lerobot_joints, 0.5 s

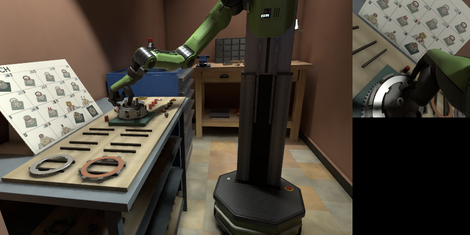R joints 19 38 76 -81 64, 509 -546 889, 0 -5 -100, 30 -95 5, 1, tips 17 34 107, 19 56 108, 7 43 70, -10 41 61. Torso joints 762. Base. Camera 1240 -11 1121, -88 -36 -31, -36 93 -5
{"j1.pos": 19.3, "j2.pos": 38.3, "j3.pos": 75.8, "j4.pos": -80.8, "j5.pos": 63.9, "grip.pos": 1, "thumb_x.pos": 17.2, "thumb_y.pos": 34.2, "thumb_z.pos": 107.1, "index_x.pos": 18.5, "index_y.pos": 56.2, "index_z.pos": 108.1, "middle_x.pos": 6.8, "middle_y.pos": 43.4, "middle_z.pos": 69.5, "ring_x.pos": -9.9, "ring_y.pos": 40.6, "ring_z.pos": 61.1, "t1.pos": 762.2, "forward.pos": 0.0, "left.pos": 0.0, "turn_left.pos": 0.0}

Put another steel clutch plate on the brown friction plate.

{"j1.pos": 19.3, "j2.pos": 38.2, "j3.pos": 75.8, "j4.pos": -80.9, "j5.pos": 63.9, "grip.pos": 9, "thumb_x.pos": 17.2, "thumb_y.pos": 29.7, "thumb_z.pos": 106.8, "index_x.pos": 17.5, "index_y.pos": 61.4, "index_z.pos": 108.1, "middle_x.pos": 6.8, "middle_y.pos": 43.5, "middle_z.pos": 69.7, "ring_x.pos": -9.9, "ring_y.pos": 40.7, "ring_z.pos": 61.0, "t1.pos": 762.3, "forward.pos": 0.0, "left.pos": 0.0, "turn_left.pos": 0.0}
